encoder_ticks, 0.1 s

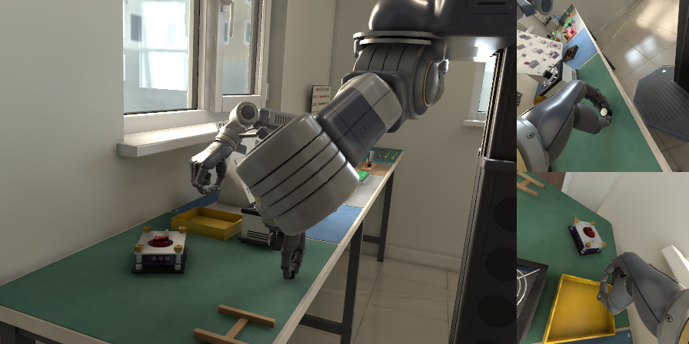R joints 34 58 -73 81 78 -63 -33, 529 -37 96, 2 8 -100, 35 93 9, 0, tips 16 40 106, 19 51 108, 7 44 68, -10 41 60, -21 40 55. L joints 77 69 -128 124 75 -43 -42, 250 117 24, 0 0 -100, -3 100 0, 14, tips 15 -32 124, 24 -61 126, 6 -61 125, -10 -40 59, -21 -40 53. Torso joints 538. Base. Camera 6 882 386, 38 -90 -21, -92 -40 5
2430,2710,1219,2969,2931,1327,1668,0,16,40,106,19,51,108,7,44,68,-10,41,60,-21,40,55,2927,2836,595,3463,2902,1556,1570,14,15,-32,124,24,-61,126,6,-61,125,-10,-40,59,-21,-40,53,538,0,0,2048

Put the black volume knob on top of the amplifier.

2430,2710,1219,2970,2931,1327,1669,0,17,41,105,19,49,107,7,44,68,-10,41,60,-21,41,54,2930,2847,643,3485,2892,1537,1643,0,17,-50,118,22,-53,123,6,-52,122,-10,-41,57,-21,-41,51,538,0,0,2048
